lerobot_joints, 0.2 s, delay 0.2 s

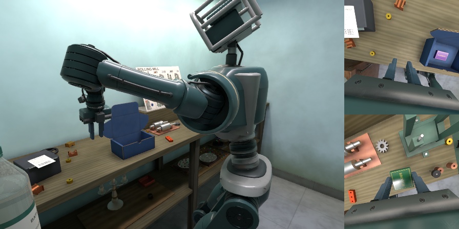R joints 110 99 -111 122 -102 84 -132, 340 -456 115, 16 -9 -98, -41 -91 1, 54. L joints 118 44 -124 100 102 -65 31, 506 221 151, 17 -6 -98, -31 -95 0, 26. Torso joints 408. Base. Camera -116 735 449, 45 -85 -27, -89 -46 0
{"right_j1.pos": 109.9, "right_j2.pos": 99.2, "right_j3.pos": -110.6, "right_j4.pos": 121.9, "right_j5.pos": -101.5, "right_j6.pos": 84.3, "right_j7.pos": -132.4, "right_grip.pos": 49, "left_j1.pos": 118.2, "left_j2.pos": 44.2, "left_j3.pos": -124.2, "left_j4.pos": 100.2, "left_j5.pos": 102.5, "left_j6.pos": -65.1, "left_j7.pos": 31.3, "left_grip.pos": 24, "t1.pos": 408.0, "forward.pos": 0.0, "left.pos": 0.0, "turn_left.pos": 0.0}

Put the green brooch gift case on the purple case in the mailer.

{"right_j1.pos": 106.5, "right_j2.pos": 85.2, "right_j3.pos": -109.2, "right_j4.pos": 130.0, "right_j5.pos": -100.9, "right_j6.pos": 84.0, "right_j7.pos": -112.0, "right_grip.pos": 46, "left_j1.pos": 118.2, "left_j2.pos": 44.3, "left_j3.pos": -124.2, "left_j4.pos": 100.2, "left_j5.pos": 102.5, "left_j6.pos": -65.0, "left_j7.pos": 31.3, "left_grip.pos": 24, "t1.pos": 408.0, "forward.pos": -0.1, "left.pos": 0.1, "turn_left.pos": 0.0}
